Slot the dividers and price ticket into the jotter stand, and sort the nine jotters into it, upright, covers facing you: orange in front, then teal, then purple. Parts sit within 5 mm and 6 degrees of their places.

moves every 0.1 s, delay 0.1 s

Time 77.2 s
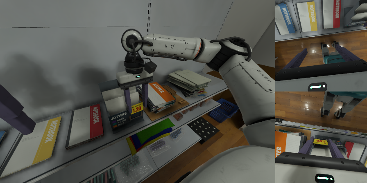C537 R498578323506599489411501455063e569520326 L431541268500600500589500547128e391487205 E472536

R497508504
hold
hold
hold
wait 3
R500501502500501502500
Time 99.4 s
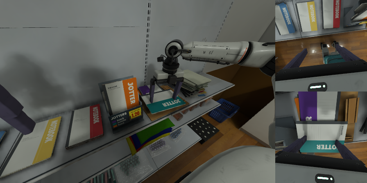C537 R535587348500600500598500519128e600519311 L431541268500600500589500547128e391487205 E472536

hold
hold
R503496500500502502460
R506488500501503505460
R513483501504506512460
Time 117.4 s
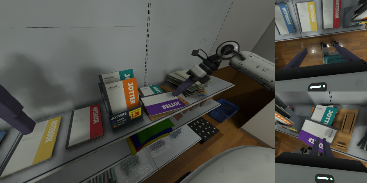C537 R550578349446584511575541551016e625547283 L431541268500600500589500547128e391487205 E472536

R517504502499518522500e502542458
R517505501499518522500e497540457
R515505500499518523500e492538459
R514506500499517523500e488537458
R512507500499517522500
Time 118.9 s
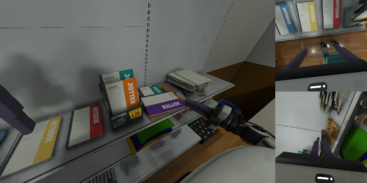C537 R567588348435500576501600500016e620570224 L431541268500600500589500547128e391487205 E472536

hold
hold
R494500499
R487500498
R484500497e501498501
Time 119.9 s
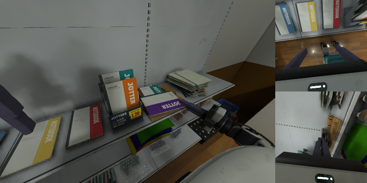C537 R560588347436500577500600500005e620570224 L431541268500600500589500547128e391487205 E472536

hold
R500498500
R500489500
R500478499500499500500e508482501
R501466498504496499500e512473504
R501456496509492498500e510476506
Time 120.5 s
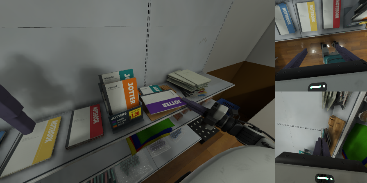C537 R561584347436500577501600500005e622565225 L431541268500600500589500547128e391487205 E472536

R501447495514488498500e508484508
R500442493519485497500
R494440493522484496500
R487440494522483495500
R479444495523483494500
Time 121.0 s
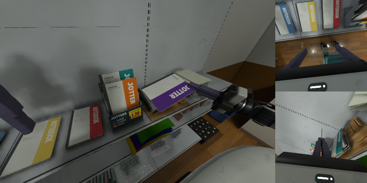C537 R560555344419487557505596528005e627556232 L431541268500600500589500547128e391487205 E472536

R472448496523483494500
R465452498523483494500
R461456499523484494500
R459458499522485494500
R458459499521485493500
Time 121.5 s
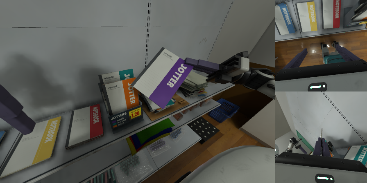C537 R544528342404483520500574567005e630553258 L431541268500600500589500547128e391487205 E472536

R457461500520485493500
R458462501520485494500
R458463502520486494500
R457464503520486493500
R456465505520486494500e457459552
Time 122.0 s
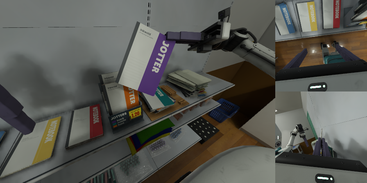C537 R521506342401496486486544589005e621538291 L431541268500600500589500547128e391487205 E472536

R455467507520487494500e450457546
R454470509520487494500e442454538
R454472509519488494500e434456532
R459476509517490495500e433462523
R464481509514491496500e432467514
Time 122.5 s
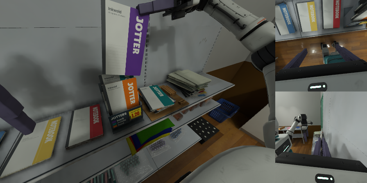C537 R497489346409519463465512593005e591514315 L431541268500600500589500547128e391487205 E472536

R473489509509493497500e441476507
R482499509503497497500e458489505
R491504508500499498500e477498502
hold
hold
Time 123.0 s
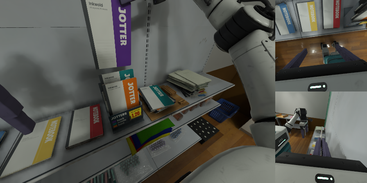C537 R484485350416531457455502589005e564503320 L431541268500600500589500547128e392487205 E472536

R500500500
hold
hold
hold
R500501501
R499508502498500500500
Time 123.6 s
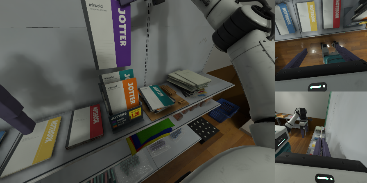C537 R484485351416531457455502589005e563503320 L431541268500600500589500547128e391487205 E472536

R498516504496500499500
R498521505495501498500
R498523506494501498500
R498525506494500498500
R498524506495500498500
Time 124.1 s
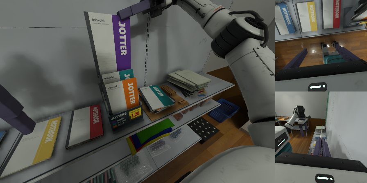C537 R483495353416530455456510589005e566508322 L431541268500600500589500547128e391487205 E472536

R497521506497500498500
R497520505498500499500
R499521502
R501522498
R503518497
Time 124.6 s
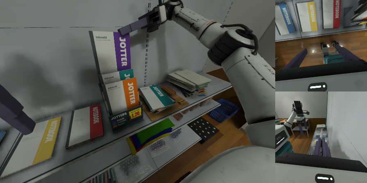C537 R482507355417530453456516588005e568515324 L431541268500600500589500547128e391487205 E472536

R503514497
R503507500
R504503502
R501502500501500498500
R496503497502500496500
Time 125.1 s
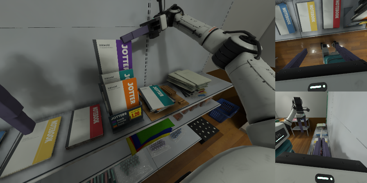C537 R483513355417530453456516588005e573518324 L431541268500600500589500547128e391487205 E472536

R493506495502499496500e497493498
R494511495502499497500
R498518494
R501526495
R503531494
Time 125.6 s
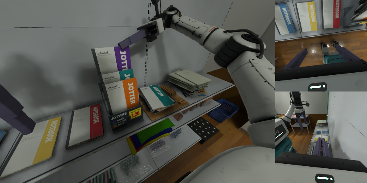C537 R481519352419536453456515588005e574517324 L431541268500600500589500547128e391487205 E472536

R503532494
R503525495
R502516497
R501507498
hold
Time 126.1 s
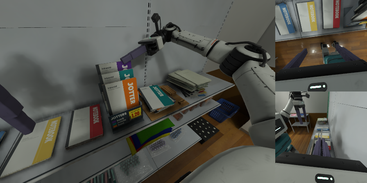C537 R482532349419535453456515588005e582524323 L431541268500600500589500547128e391487205 E472536

hold
R500500500500500500510
R500500500500500500508
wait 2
R501498501
R503492503
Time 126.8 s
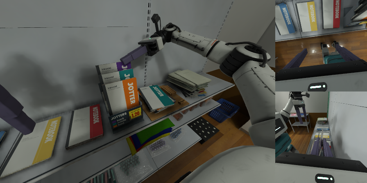C537 R482532349419536453456515588015e582524323 L431541268500600500589500547128e391487205 E472536

R507485506501500498540
R517486512504500492540
R527492517508501485540e488475497
R534506518512501480540e491474495
R537521516514501476540e495479495
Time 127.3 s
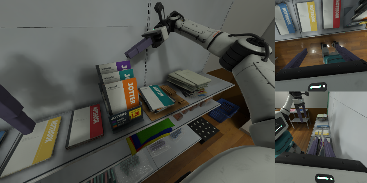C537 R489527354423547456458515590036e578518323 L431541268500600500589500547128e391487205 E472536

R535538512514501475540e504487494
R532550508513501475540e512494493
R531555506513501476539e516498493
R530556505513501476500
R529555505513501476500
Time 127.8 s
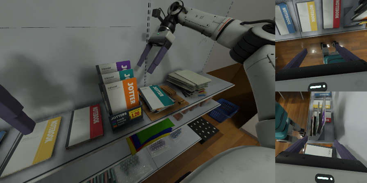C537 R508548360453584474465509593128e582512319 L431541268500600500589500547128e391487205 E472536

R528554505512501477500
R526552504511500479500
R523548502510500481500e503501499
R517537501508500486500e499498500
R510524500505500491500e498500501
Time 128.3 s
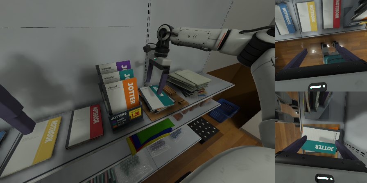C537 R522577362491600495469502595128e586513318 L431541268500600500589500546128e391487205 E472536

R505512500502500495500
hold
hold
hold
R500505500
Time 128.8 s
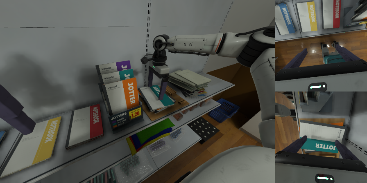C537 R525584363500600500469500595128e585513318 L431541268500600500589500547128e391487205 E472536

R501511501500501500500
R502513500
R501511500
R500509500
R500507500
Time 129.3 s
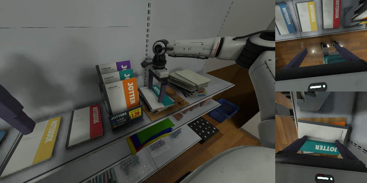C537 R525589363500600500470500595128e586515319 L431541268500600500589500547128e391487205 E472536

R501504499500505500500
R503504497500511500500
R506504495500519500500
R508504493500525500500
R509504492500528500500e512506496
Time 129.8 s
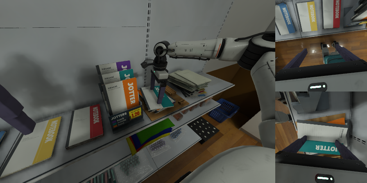C537 R527589361500600500489500599128e587516318 L431541268500600500589500547128e391487205 E472536

R509504492500530500500e512507496
R509504492500531500500
R509504492500530500500
R508504491499530500500
R507504491499531500500
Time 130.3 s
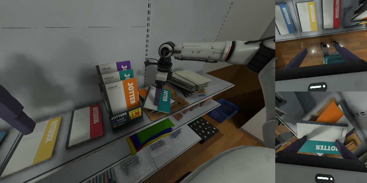C537 R531590357500600500542500591128e593518316 L431541268500600500589500547128e391487205 E472536

R505504490500531499500
R505504489500530499500
R505504489499530500500
R504504489499530500500
R504503490500529500500
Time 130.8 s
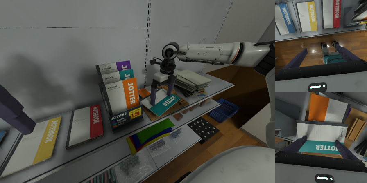C536 R533590352499600500583500555128e598519313 L431541268500600500589500547128e391487205 E472536

R504503490500527500500
R503504492499522500500
R502503495499515500500
R501503497
R501503498499503500500
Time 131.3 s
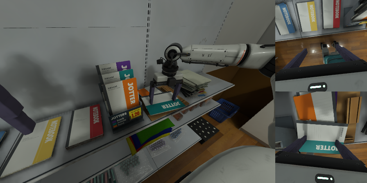C537 R535590348500600501598500520128e600520311 L431541268500600500589500547128e391487205 E472536

hold
hold
R503496500500501501460
R506488500501503504460
R512482501504506512460
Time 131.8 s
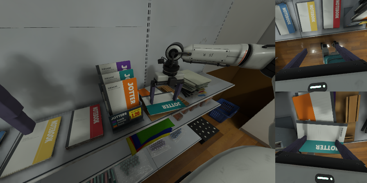C537 R535588348498600501598501518128e601520311 L431541268500600500589500547128e391487205 E472536

R519481501506510519500
R524484502507512523460
R524487502507512524460
R523491502507512524460
R523495502508512524460
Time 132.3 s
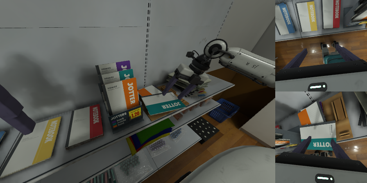C537 R546579348462591517593538502088e621540291 L431541268500600500589500546128e391487205 E472536

R523499502508512524460
R522502502507512524460e499558448
R522504502507512525476
R521506502507512525500
R520508501508513524500e480542449
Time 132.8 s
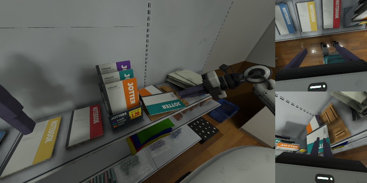C537 R559580349432562541564576492015e624571262 L431541268500600500589500547128e391487205 E472536

R517509500508512524500e480530448
R513510499507512524500e483516450
R510511498507511524500e496491452
R507512498507510523500e509470459
R507514498506511520500e511468472
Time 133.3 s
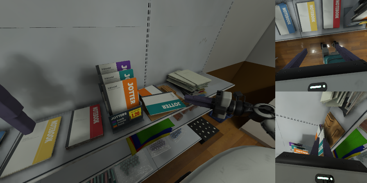C537 R566585349425520562522597495015e616583235 L431541268500600500589500547128e391487205 E472536

R506513499505510516500e506480485
R503509499504507511500e502491493
R501504500502503506500e500498497
R500501500
hold
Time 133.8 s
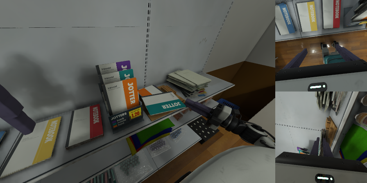C537 R568590348431500572500600500015e619574226 L431541268500600500589500546128e391487205 E472536

hold
R493499499e503495501
R487499498e505492502
R485500498e505492502
R486500499500500500484e504493503
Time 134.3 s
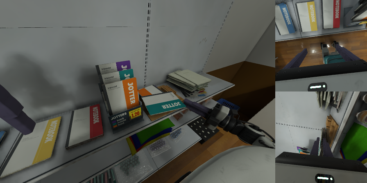C537 R564590348431500572500600500015e620572227 L431541268500600500589500547128e391487205 E472536

R492500499e502496502
R497500499e501499500
hold
hold
hold
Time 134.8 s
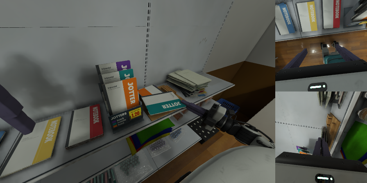C537 R561590348431500572500600500005e621570227 L431541268500600500589500547128e391487205 E472536

R500498500
R500489500e504490501
R500478499501499500500e509479502
R502467496505495498500e511474506
R503459493511490496500e510477508
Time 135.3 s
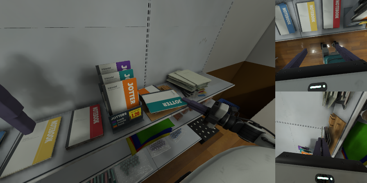C537 R561583347430500571501600501005e623565228 L431541268500600500589500546128e391487205 E472536

R502452491516484495500e508486514
R499449489520480494500e507494520
R492449490522479493500
R484450492522480494500
R474451494522480494500
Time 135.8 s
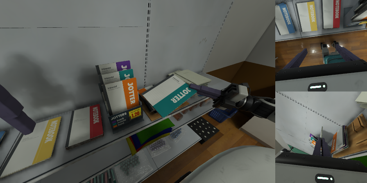C537 R560557342410492542508593535005e629557237 L431541268500600500589500547128e391487205 E472536

R466453496522481493500
R461455498522482493500
R458457499521482494500
R457459500520483494500
R456460501519484494500
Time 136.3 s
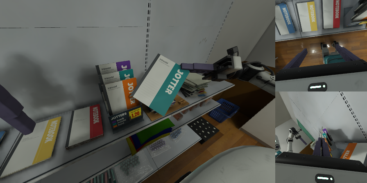C537 R540533340400496503500570571005e630551265 L431541268500600500589500547128e391487205 E472536

R456461502519484494500
R456461502519484495500
R455463502519485495500
R455463503518485494500
R455464503518485494500e452456545
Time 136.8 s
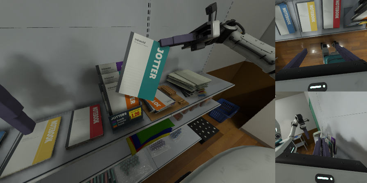C537 R516512341404513474481541589005e617535297 L431541268500600500589500547128e391487205 E472536

R454465504518486494500
R454466505518487494500
R455469506517487494500
R462476506513489496500
R470485507509492497500
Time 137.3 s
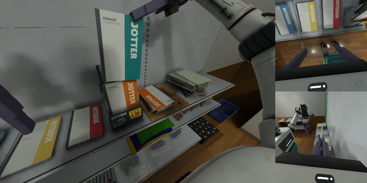C537 R492494344418537457460515590005e584510317 L431541268500600500589500546128e391487205 E472536

R481496510503496498500
R489504512
R496506509
R499502503499501500500
hold
